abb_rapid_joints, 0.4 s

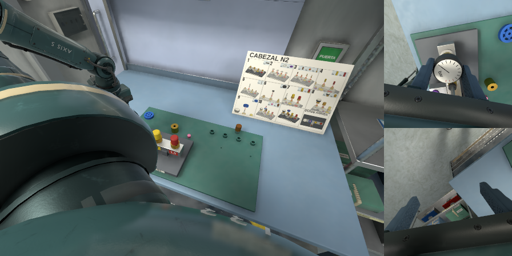R joints 116 56 -93 121 -68 98 -114, 358 -213 330, 0 0 -100, 0 100 0, 110. L joints 24 124 -68 112 -68 46 79, 199 571 141, -1 1 -100, 100 5 -1, 49. Torso joints 490. Base. Head 47 46. Camera 84 60 559, 47 51 -72, 73 -68 0
T_ROB_R: MoveAbsJ [116.4,56.3,-93.4,120.9,-67.8,98.3,-114.2], vmax, fine, tool0;
T_ROB_R: g_MoveTo 110.0;
T_ROB_L: MoveAbsJ [24.2,124.3,-68.1,111.7,-68.3,46.0,79.2], vmax, fine, tool0;
T_ROB_L: g_MoveTo 48.7;
Set_torso [489.6];
Set_base [0.0,0.0,0.0];
Set_head [47.2,45.8];

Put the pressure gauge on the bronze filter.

T_ROB_L: MoveAbsJ [23.8,123.9,-68.2,111.9,-68.8,45.3,79.8], vmax, fine, tool0;
T_ROB_L: g_MoveTo 42.8;
Set_base [0.1,0.0,0.0];
